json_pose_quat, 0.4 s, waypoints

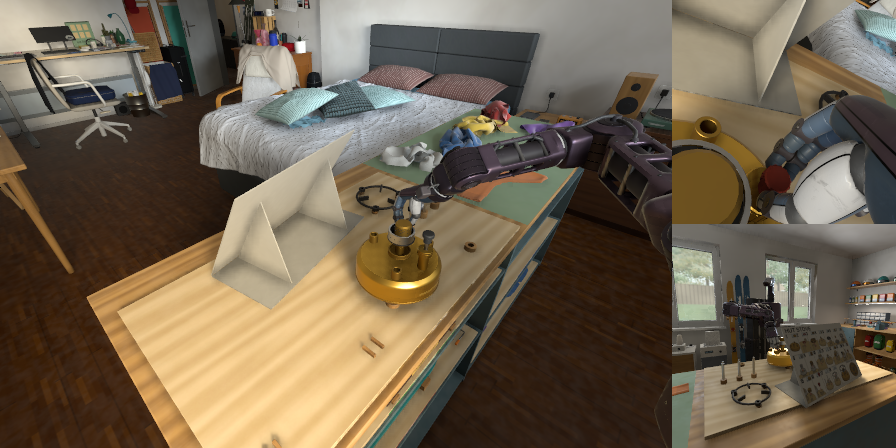R 421 -435 135, 13 11 -99, 65 -76 0, 13, tips 13 27 104, 20 53 105, 6 52 105, -8 34 48, -18 33 44. Base. Camera 418 204 573, 20 -79 -58, -97 -24 -1
{"arm": {"position": [0.421, -0.435, 0.135], "rotation": [0.028, -0.935, -0.345, -0.081], "gripper": 0.013, "thumb": [0.013, 0.027, 0.104], "index": [0.020, 0.053, 0.105], "middle": [0.006, 0.052, 0.105], "ring": [-0.008, 0.034, 0.048], "little": [-0.018, 0.033, 0.044]}, "base": [0.000, 0.000, 0.000]}

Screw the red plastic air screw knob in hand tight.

{"arm": {"position": [0.421, -0.436, 0.136], "rotation": [0.029, -0.941, -0.327, -0.084], "thumb": [0.012, 0.025, 0.104], "index": [0.020, 0.054, 0.105], "middle": [0.005, 0.052, 0.105], "ring": [-0.009, 0.035, 0.047], "little": [-0.018, 0.034, 0.043]}}
